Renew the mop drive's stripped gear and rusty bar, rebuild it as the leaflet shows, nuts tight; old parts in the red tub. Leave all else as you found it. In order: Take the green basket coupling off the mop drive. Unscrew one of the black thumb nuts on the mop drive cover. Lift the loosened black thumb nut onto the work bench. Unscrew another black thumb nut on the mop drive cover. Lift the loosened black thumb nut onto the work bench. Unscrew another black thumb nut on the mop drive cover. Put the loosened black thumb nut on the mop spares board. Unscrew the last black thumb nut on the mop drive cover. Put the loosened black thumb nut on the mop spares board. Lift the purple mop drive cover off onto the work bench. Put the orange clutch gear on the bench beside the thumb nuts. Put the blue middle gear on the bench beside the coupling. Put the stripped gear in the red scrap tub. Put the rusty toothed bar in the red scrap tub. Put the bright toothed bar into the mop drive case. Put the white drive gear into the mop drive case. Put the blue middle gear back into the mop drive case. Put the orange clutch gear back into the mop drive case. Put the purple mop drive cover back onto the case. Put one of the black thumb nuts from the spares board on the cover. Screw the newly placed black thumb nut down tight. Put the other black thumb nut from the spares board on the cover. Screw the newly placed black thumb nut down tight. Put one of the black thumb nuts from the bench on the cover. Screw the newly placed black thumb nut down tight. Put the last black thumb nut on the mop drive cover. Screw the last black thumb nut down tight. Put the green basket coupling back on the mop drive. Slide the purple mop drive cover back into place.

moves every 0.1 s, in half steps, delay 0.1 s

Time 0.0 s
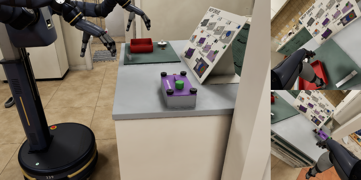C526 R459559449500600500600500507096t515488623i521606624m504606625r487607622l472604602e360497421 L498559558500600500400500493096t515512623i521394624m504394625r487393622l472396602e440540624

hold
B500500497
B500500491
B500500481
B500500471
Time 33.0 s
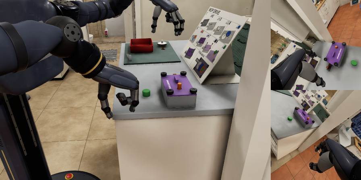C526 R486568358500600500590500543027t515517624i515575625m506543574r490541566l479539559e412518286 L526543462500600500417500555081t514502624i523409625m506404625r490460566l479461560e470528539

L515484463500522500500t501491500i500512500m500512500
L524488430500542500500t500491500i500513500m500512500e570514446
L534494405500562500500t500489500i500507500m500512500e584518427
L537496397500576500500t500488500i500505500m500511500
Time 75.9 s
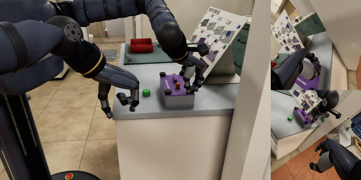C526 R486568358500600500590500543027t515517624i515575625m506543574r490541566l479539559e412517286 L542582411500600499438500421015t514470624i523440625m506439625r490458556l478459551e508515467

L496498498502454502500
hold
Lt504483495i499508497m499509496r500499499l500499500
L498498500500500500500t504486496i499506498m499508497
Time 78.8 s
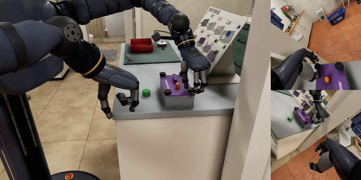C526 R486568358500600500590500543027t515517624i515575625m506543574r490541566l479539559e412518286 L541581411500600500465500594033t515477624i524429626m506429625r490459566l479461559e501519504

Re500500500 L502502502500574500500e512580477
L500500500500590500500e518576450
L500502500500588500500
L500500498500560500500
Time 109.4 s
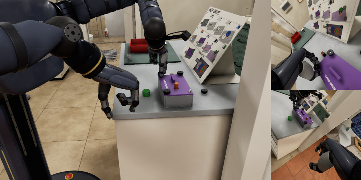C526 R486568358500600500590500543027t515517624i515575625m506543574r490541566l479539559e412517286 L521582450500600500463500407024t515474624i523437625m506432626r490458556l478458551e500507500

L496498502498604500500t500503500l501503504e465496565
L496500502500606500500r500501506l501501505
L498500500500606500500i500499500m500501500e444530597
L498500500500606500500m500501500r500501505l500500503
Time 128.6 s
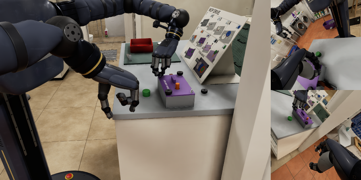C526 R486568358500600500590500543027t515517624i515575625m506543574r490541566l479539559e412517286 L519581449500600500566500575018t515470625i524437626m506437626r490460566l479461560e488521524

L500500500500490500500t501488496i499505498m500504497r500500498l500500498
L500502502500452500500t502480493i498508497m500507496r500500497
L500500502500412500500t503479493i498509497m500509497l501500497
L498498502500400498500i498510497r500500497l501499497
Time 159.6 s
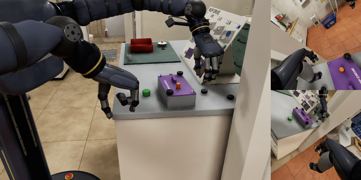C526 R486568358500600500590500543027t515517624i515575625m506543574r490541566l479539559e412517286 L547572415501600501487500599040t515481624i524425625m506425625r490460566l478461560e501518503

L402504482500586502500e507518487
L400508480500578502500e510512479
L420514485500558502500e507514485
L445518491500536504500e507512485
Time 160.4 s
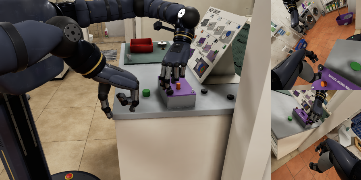C526 R486568358500600500590500543027t515517624i515575625m506543574r490541566l479539559e412517286 L523576410500600500550500586040t515481624i524425625m506425625r490460566l478461560e503523499

L500504500
hold
hold
hold
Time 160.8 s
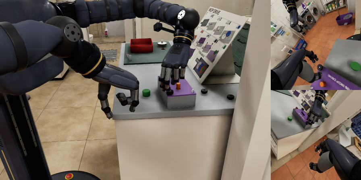C526 R486568358500600500590500543027t515517624i515575625m506543574r490541566l479539559e412517286 L523577410500600500550500587040t515481624i524425625m506425625r490460566l478461560e503524499

hold
L500510500t500496500i500504500m500504500
L500518502
L500522502t500496500i500504500m500504500
L500518502t500497500i500504500m500504500
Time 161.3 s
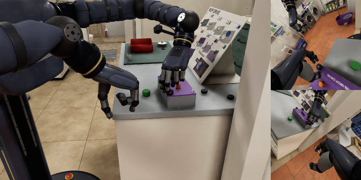C526 R486568358500600500590500543027t515517624i515575625m506543574r490541566l479539559e412517286 L523580410500600500550500587033t515477624i524429625m506429625r490460566l478461560e503525499

L500512500t500497500i500504500m500504500
L500506500t500497500i500504500m500504500
Lt500497500i500504500m500504500
Lt500497500i500504500m500504500
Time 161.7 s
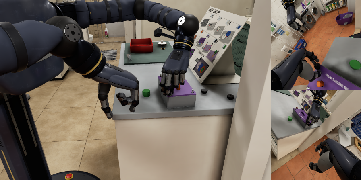C526 R486568358500600500590500543027t515517624i515575625m506543574r490541566l479539559e412517286 L523582411500600500550500587025t515474624i524434625m506434625r490460566l478461560e503526499

L500500500t500497500i500504500m500504500
Lt500497500i500504500m500499500
Lt500496500i500504500m500499500
Li499500500
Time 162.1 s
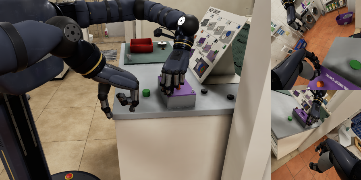C526 R486568358500600500590500543027t515517624i515575625m506543574r490541566l479539559e412517286 L523582410500600500550500587019t515470624i524438626m506434625r490460566l478461560e503526499

Lt500496500
Lt500498499i499503499m500502499
Lt500494498i500506499m500504499r500500498l501500498
Lt500494498i500507499r500500497
Lt501492498i499507498m500504499l501500497
Lt501490497m500504498r500500497l501500497
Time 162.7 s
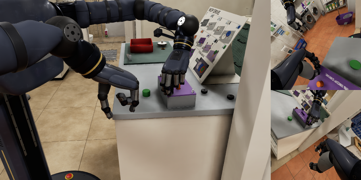C526 R486568358500600500590500543027t515517624i515575625m506543574r490541566l479539559e412517286 L523582410500600500550500587017t515469624i524438626m506436625r490460563l479461558e503526499

Lr500500497
L500500502500494500500t501488497i499508498m499506498l500500498
L500500502500456500500t501487496r499500497l500500498
L502500500502420500500l500500498e478466548
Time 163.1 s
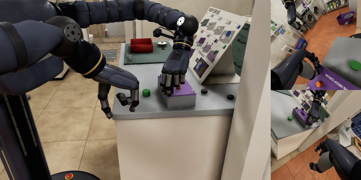C526 R486568358500600500590500543027t515517624i515575625m506543574r490541566l479539559e412517286 L523582410500600500537500593015t515468624i524439625m506436625r490460560l479461555e502525502

L500498502500416500500t502486496i498508497m500507498r500499497l500499498
L498500502498428498500t503484495i498509497m500508497l500499498e482458528
L498500500500434498500t503482494i498510496m500509496r500499498l500499498
L500500500500434500500t503484495i498509497m500508497r499499498
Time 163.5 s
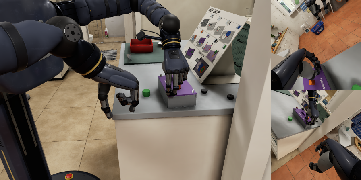C526 R486568358500600500590500543027t515517624i515575625m506543574r490541566l479539559e412517286 L523582411500600500481500598015t514468624i524440625m506436625r490459557l479460552e498516509

L498500500500434502500l500499499e498498502
L498500500500434500500r500499499
L500500500500428500500t504483495r500498499l500499499
L502500498500420500500t504482494i499510497m499509497
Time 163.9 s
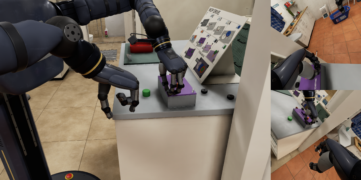C526 R486568358500600500590500543027t515517624i515575625m506543574r490541566l479539559e412517286 L523582411500600500440500580015t514468624i524440625m507436625r490458556l478459551e498516509

L502500498500412500500
L500500498500404500500e530498425
L500500498500398500500
L502500498502396500500e530500399
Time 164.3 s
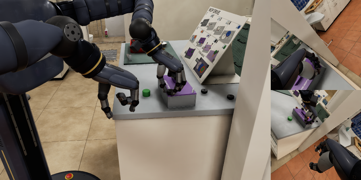C526 R486568358500600500590500543027t515517624i515575625m506543574r490541566l479539559e412517286 L523582410500600499401500514015t515468624i525440625m506437625r490457555l478458551e504516494

L502500498502396500500
L500502498502396500500e516498398
L498502498502396502500e503464397
L498502498502394502500e492436400
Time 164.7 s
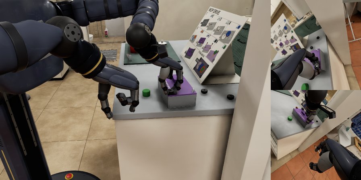C526 R486568358500600500590500543027t515517624i515575625m506543574r490541566l479539559e412517286 L524582410501600500420500440014t515468624i525440625m506436625r490457555l478458551e508514472

L498500498500394502500e484440409
L500500498500396502500e484460425
L500500498500410502500e485474441
L500500498500448500500
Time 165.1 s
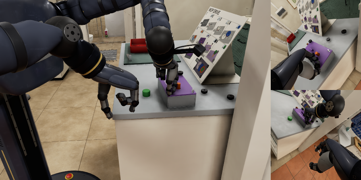C526 R486568358500600500590500543027t515517624i515575625m506543574r490541566l479539559e412517286 L524582410500600501484501401014t515467624i525440625m506436625r490457555l478458551e504504456

hold
Lt503486496i497508497m500507497
Lt503488497i498507498m500506498
Lt502492498i499505499m500504499
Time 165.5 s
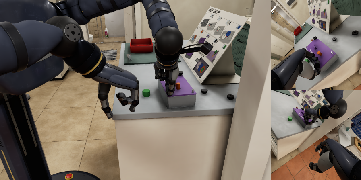C526 R486568358500600500590500543027t515517624i515575625m506543574r490541566l479539559e412517286 L524582410500600501491501400015t515468624i524439626m506436625r490457555l478458551e504504455

Lt500498500i500502500m500501500
Lt500501500i501500500m500499500
L500502500500504500500t500502500i500498500m500498500
L500502500500520500500t500503499i500497499m500497499
L500500500500558500500t500505499i500493499m500495499r500501501l500500501e498480518
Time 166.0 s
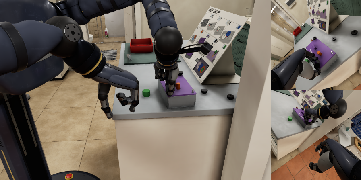C526 R486568358500600500590500543027t515517624i515575625m506543574r490541566l479539559e412517286 L524582410500600500484500401020t515470624i525437626m506434625r490457555l478458551e504503455

L500500500500592500500t500506500i499492499m500494500r500502504l500502504e495466535
L498498502500606500500i499494500m500497501r500503505l500501503
L498498502500608500500t500503501r500502506l501502505e495470565
L498500502500608500500m500501500l501500503
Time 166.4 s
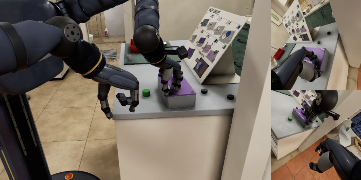C526 R486568358500600500590500543027t515517624i515575625m506543574r490541566l479539559e412517286 L524582410500600500420500440032t515476624i524429625m506429626r490460560l478460554e503497465

L498500502500608500500l500500503e491484589
L498500502500608502500r500500502l500500502e495514609
L500498502498608502500r500500502
L502500504498606500500r500500502l501500501e486544618
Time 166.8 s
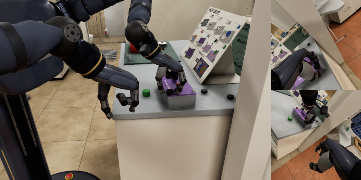C526 R486568358500600500590500543027t515517624i515575625m506543574r490541566l479539559e412517286 L523582410499600501402499519032t515477625i524429625m506430625r490460564l478460558e502498487

L500500504498600500500r500500502l501500501
L502500502498584500500
L502500500498572500500
L502500502500566502500l500501501
